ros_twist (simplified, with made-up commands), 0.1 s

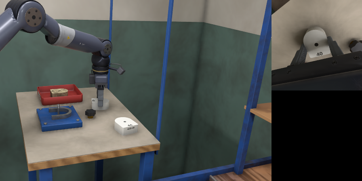R 660 152 829, 0 -1 -100, -39 -92 1, 55. Camera 106 -911 1296, 53 78 -33, 84 -55 7

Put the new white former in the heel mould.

twist: {linear: {x: -0.004, y: -0.001, z: 0.045}, angular: {x: 0.00, y: 0.00, z: 0.00}}
gripper: {position: 0.045}
